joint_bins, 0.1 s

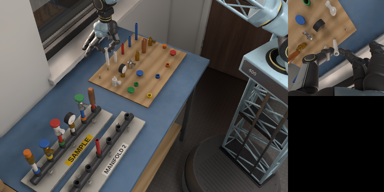R joints 50 58 -16 79 22 44 -54, 468 -694 155, 4 -2 -100, 94 -34 5, 8, tips 0 -16 175, 30 106 170, 0 15 178, -30 107 171. Torso joints 709. Base. Camera 1024 362 1154, -40 -52 -75, -81 59 2

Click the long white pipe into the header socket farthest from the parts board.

128 127 128 128 128 129 128 0 128 128 128 128 126 129 128 128 128 128 128 128 128 128 128 128
